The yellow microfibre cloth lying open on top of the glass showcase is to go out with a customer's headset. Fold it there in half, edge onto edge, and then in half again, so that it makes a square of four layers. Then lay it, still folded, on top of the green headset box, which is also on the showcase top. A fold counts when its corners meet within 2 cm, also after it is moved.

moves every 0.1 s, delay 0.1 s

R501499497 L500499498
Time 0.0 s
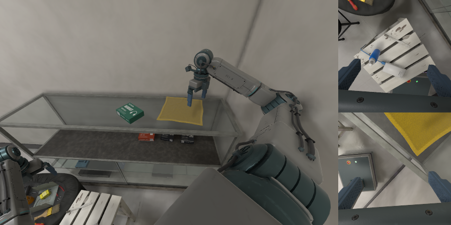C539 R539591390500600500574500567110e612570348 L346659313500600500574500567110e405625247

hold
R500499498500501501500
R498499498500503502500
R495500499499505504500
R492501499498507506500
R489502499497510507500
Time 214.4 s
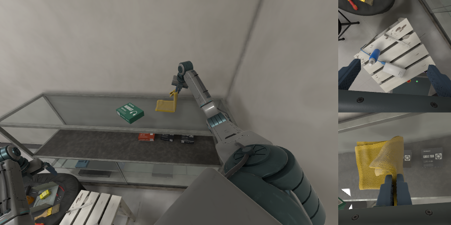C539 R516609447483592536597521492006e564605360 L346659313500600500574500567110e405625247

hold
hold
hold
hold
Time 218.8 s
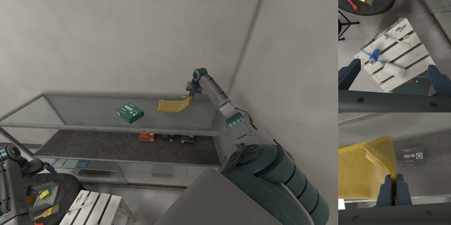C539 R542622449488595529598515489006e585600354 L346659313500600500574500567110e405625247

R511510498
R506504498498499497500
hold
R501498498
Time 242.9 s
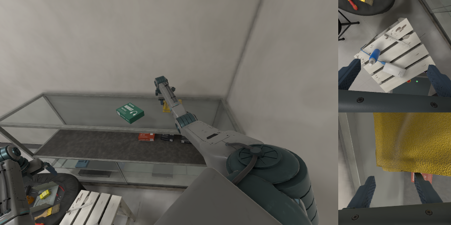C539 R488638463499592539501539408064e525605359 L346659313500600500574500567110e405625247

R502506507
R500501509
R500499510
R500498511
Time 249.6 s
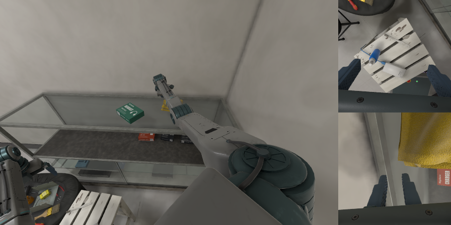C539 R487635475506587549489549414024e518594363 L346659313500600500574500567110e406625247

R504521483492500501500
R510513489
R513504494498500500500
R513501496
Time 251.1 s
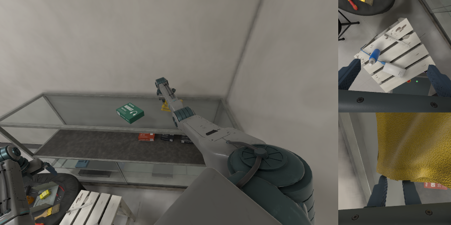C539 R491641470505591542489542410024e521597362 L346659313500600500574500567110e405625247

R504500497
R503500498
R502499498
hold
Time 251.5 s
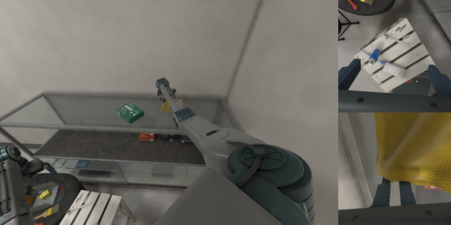C539 R492642470505591542489542410014e522598362 L346659313500600500574500567110e405625247

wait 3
R500498498500500501493
R500498498500500501493
R500498498500500500493
hold
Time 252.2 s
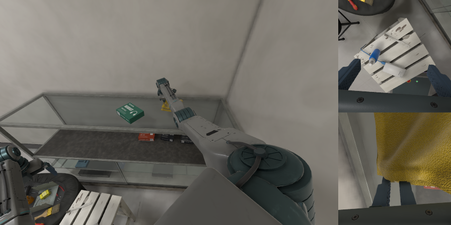C539 R492642470505591542489542410006e522598362 L346659313500600500574500567110e405625247

R500497497500500500495
hold
hold
hold
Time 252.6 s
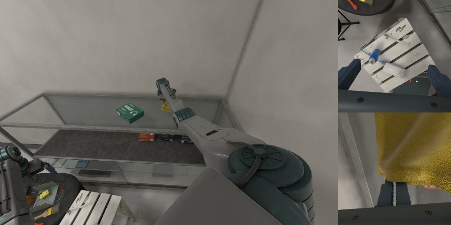C539 R492642470505591542489542410004e522598362 L346659313500600500574500567110e405625247

hold
hold
hold
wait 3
R501496499504500499500
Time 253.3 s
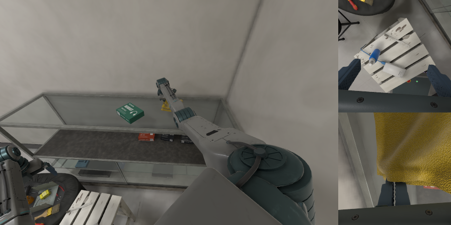C539 R492642470505591542489542410003e522598362 L346659313500600500574500567110e405625247

R501494501509500498500
R501494502512500498500
R501495504514500498500
R501496504515500498500
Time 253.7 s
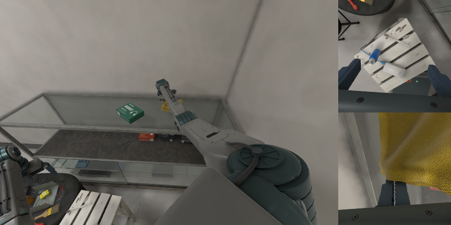C539 R492641471506587550490550414003e524602360 L346659313500600500574500567110e405625247

R501498504515500498500
R501499502511500499500
hold
hold
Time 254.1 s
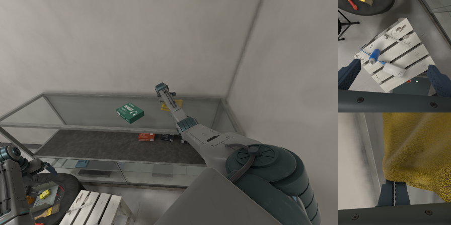C539 R493641473508578562491563423003e526610357 L346659313500600500574500567110e405625247

R500498499
hold
hold
R500498498500500500510
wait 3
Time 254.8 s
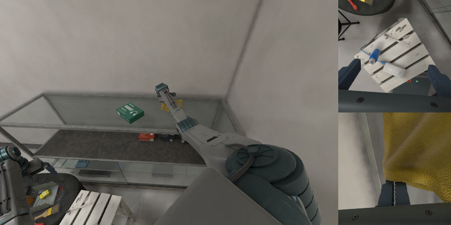C539 R493641473508578562491563423003e526610357 L346659313500600500574500567110e405625247

hold
hold
R500497499
R500494501
R500493503
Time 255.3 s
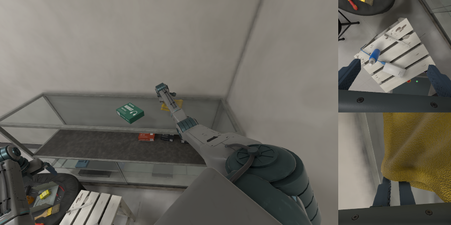C539 R493641473508578563491563423013e526610357 L346659313500600500574500567110e405625247

R500492504
R499493505
R499494506
R499496505
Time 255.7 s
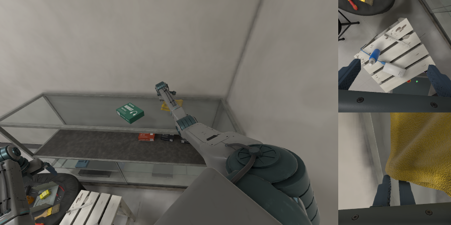C539 R492639476508578562491563423013e525607358 L346659313500600500574500567110e405625247

hold
hold
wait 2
R502499499
R504500500
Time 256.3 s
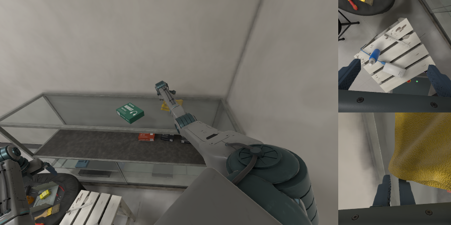C539 R492639477508578563491563423013e524605359 L346659313500600500574500567110e405625247

R504501503
R504500505
R502499507
R501497507
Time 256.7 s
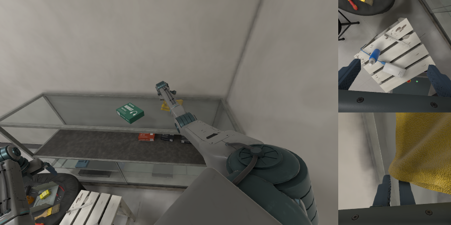C539 R493640479508578562491563423013e523603360 L346659313500600500574500567110e405625247

R500497504
R500497501
hold
hold
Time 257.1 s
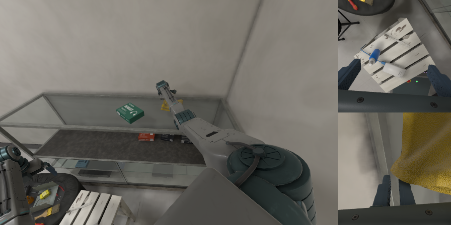C539 R494639481508578562491563423013e523601361 L346659313500600500574500567110e405625247

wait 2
R494493499499500500540
R488489500498500500540
R485484498496500501540
R488484494494500501540
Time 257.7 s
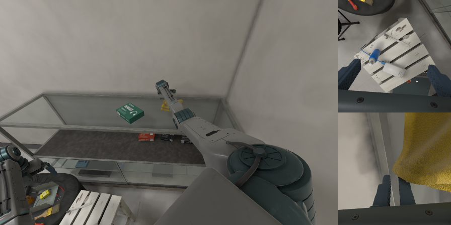C539 R492638481508578562491562422013e521598362 L346659313500600500574500567110e405625247

R495485490492500501533
R501489489491500501500
R503492491
hold
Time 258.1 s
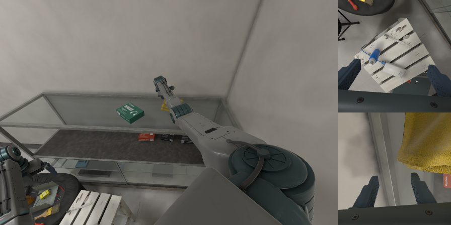C539 R489634479507584554490554417053e518592364 L346659313500600500574500567110e406625247

hold
hold
hold
hold
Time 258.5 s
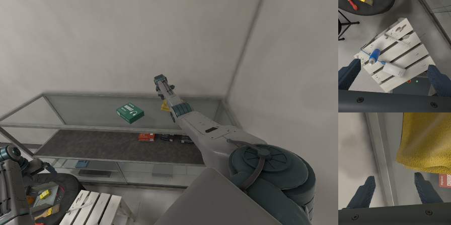C539 R490634478506585553490553416065e518592364 L346659313500600500574500567110e405625247

hold
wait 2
R501498498
R502498498
hold
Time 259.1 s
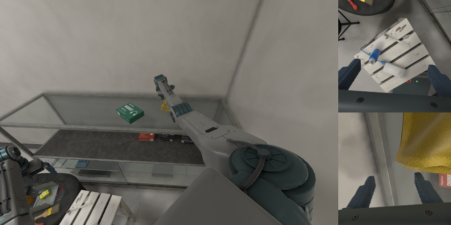C539 R490634479506585553490553416065e518592364 L346659313500600500574500567110e405625247

hold
hold
R505490497
R512483497
R526480496
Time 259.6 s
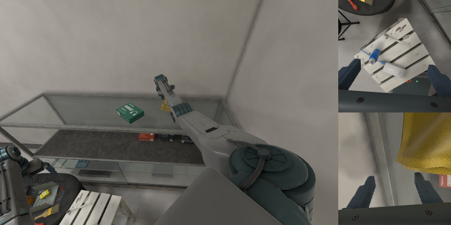C539 R491633479506585553490553416065e520592364 L346659313500600500574500567110e406625247

R539483495
R546489495
R544493496
R530497497
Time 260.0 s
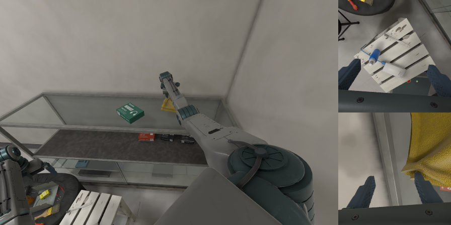C539 R503628478506585553490553416065e531598364 L346659313500600500574500567110e405625247

hold
hold
hold
hold
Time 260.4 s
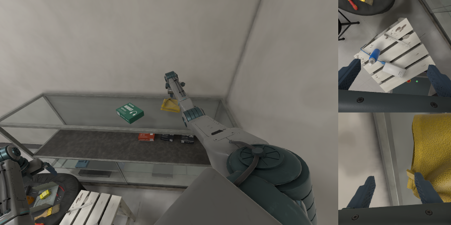C539 R508628478506585553490553416065e533599364 L346659313500600500574500567110e405625247

hold
R510499498500500500460
R518503498500501500460
R522510497500501500460
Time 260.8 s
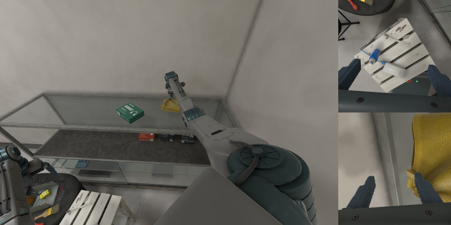C539 R509628478507585553490553416065e535599364 L346659313500600500574500567110e405625247

R519517496500500500460
R512521495500500500477
R504521496
R492515498
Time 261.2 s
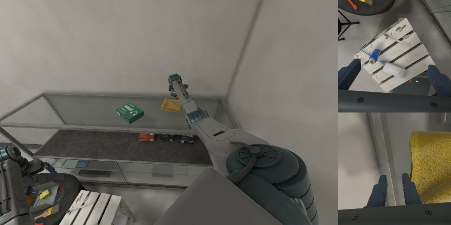C539 R515633477507585553489553416025e539602363 L346659313500600500574500567110e405625247

R483507500502500500500
R476500501503500500500
R473497502503500499500
R472494503503500499500
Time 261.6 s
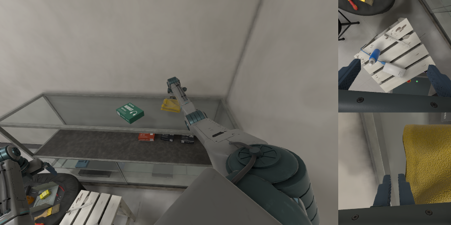C539 R511637478507584554489554417012e536603362 L346659313500600500574500567110e405625247

R472493504503500499500
R472491504503500500500
R472491503503500500500
R472491503504500500500
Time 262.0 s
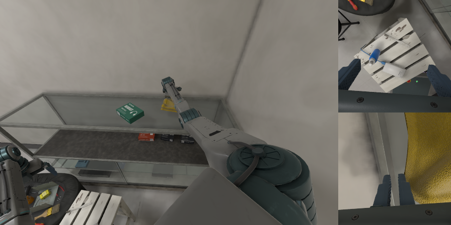C539 R502636479508582556490557418012e528600363 L346659313500600500574500567110e405625247

R472493502
R472493500
R475493499
R483494497501500500500
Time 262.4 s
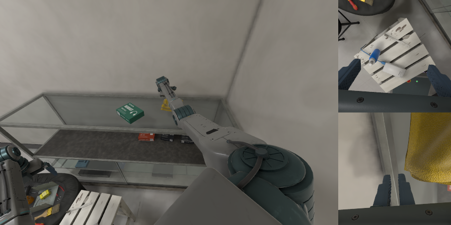C539 R492634481508581559490559420012e520595363 L346659313500600500574500567110e405625247

hold
hold
hold
R493494491497501498540
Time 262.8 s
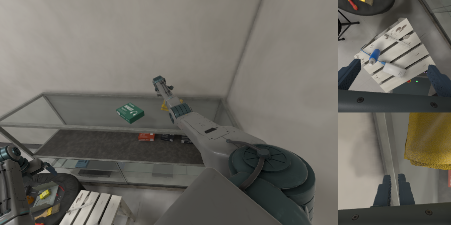C539 R488633481508580559490560421012e517593363 L346659313500600500574500567110e406625247

R486490484493502496540
R481488472488504493540
R484489462484505491540
R488492454482506491540
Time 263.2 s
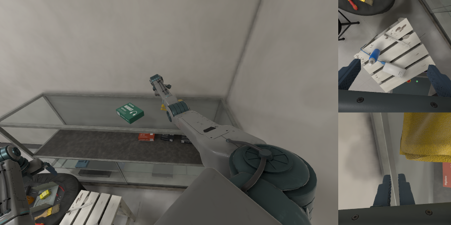C539 R484631476513584552490553416029e511588363 L346659313500600500574500567110e405625247

R493495450482507490531
R497501446483506489500
R500506445484506488500
R502508450486505489500
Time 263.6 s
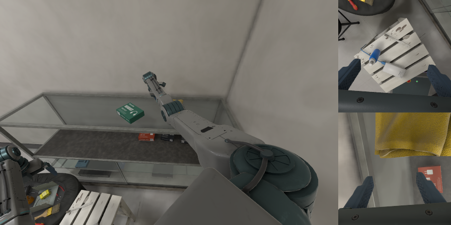C539 R481630462525590535489539408070e507589361 L346659313500600500574500567110e406625247

R502507460489504491500
R502504475493502494500
hold
hold
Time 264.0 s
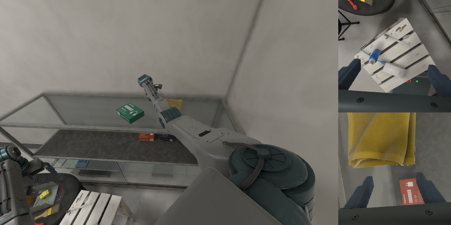C539 R481633448537591521489527404070e505595358 L346659313500600500574500567110e406625247

hold
hold
R501498497
hold
hold
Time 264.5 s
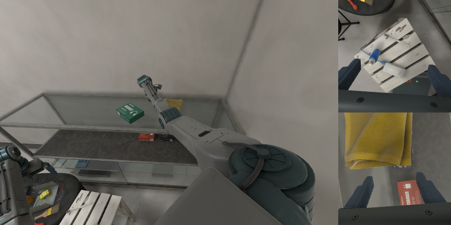C539 R481633448537591520489526404070e505595357 L346659313500600500574500567110e406625247

hold
R501498498500500500460
R501498499500500500460
R500498498500500500460
R500498498
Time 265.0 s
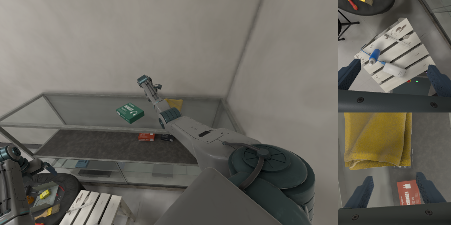C539 R481633448537591520489526404070e505595358 L346659313500600500574500567110e406625247

hold
R501498498500500500462
hold
hold
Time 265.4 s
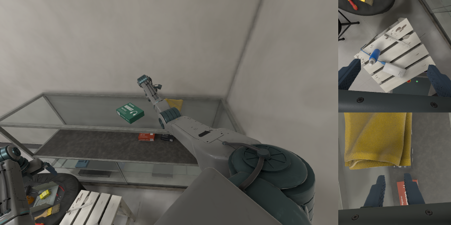C539 R481633448537591520489526404030e505595358 L346659313500600500574500567110e406625247

hold
hold
R500501499500502500500
R500504499498504499500
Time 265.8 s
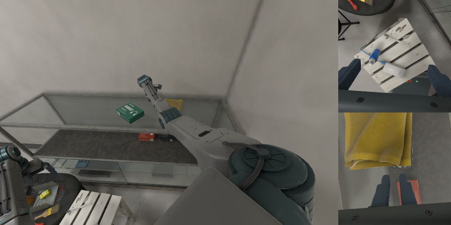C539 R481633448537591520488526404016e505595358 L346659313500600500574500567110e406625247

R499508501497506497500
R498509501497507496500
R499508498498506497500e480427513
R500503494499504498500e487442509
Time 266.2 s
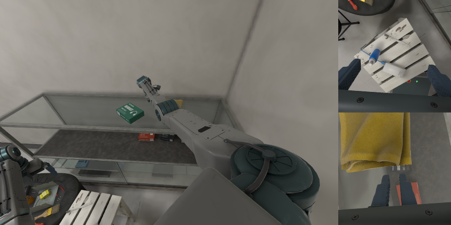C539 R481637449541590514483523404016e501585360 L346659313500600500574500567110e405625247

R502500492
hold
hold
hold
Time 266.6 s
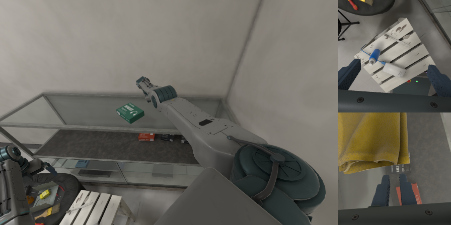C539 R481637449543590513481523405016e498569362 L346659313500600500574500567110e406625247

hold
hold
hold
hold
R503499498502500501500e506537494
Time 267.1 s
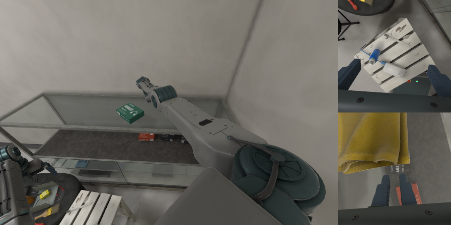C539 R481638449543590513481523405016e498569362 L346659313500600500574500567110e406625247

R504500497505499502500
R505503494506498503500
R505503492507498503500
R506503493506499502500
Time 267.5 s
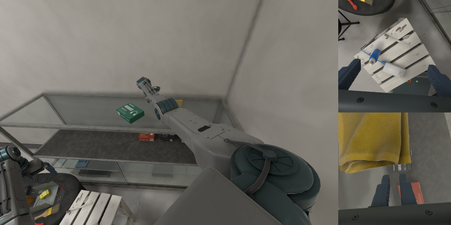C539 R481638449541590517481526405016e502587359 L346659313500600500574500567110e406625247

R508504494
R510505495
R512504495
R512502496
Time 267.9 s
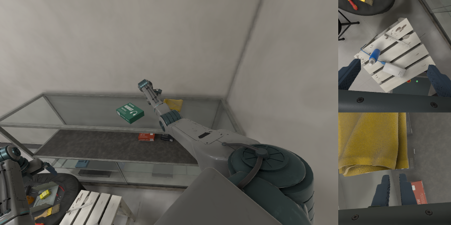C539 R483640448539590522482531407016e506599356 L346659313500600500574500567110e406625247

R511500496
R508499496
hold
hold
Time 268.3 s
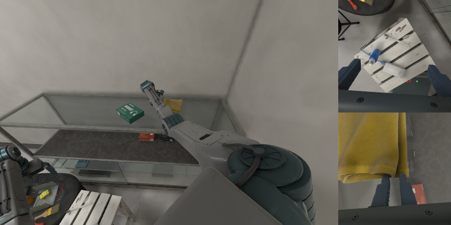C539 R486641447539590522482530407016e509603355 L346659313500600500574500567110e405625247

R501498498
hold
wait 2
R501498498500500500484
hold
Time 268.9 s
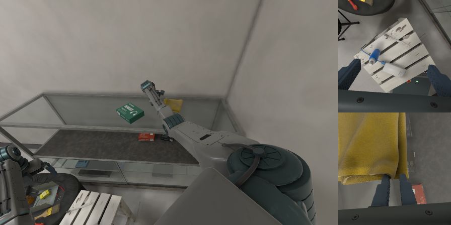C539 R487641447539590521482530407016e509603355 L346659313500600500574500567110e405625247

hold
hold
hold
hold
hold
